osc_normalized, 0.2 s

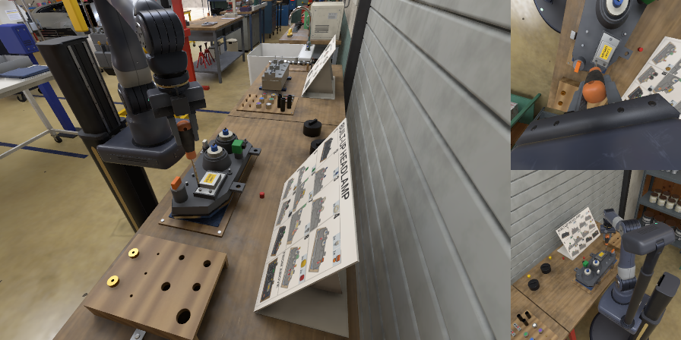R 365 -253 1123, 0 1 -100, 79 62 0, 32. Base. Camera 649 -701 1417, -20 76 -63, 97 23 -3

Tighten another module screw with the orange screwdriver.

[0.001, 0.002, -0.039, 0.000, 0.000, 0.000, 1.00, 0.000, 0.000, 0.000]
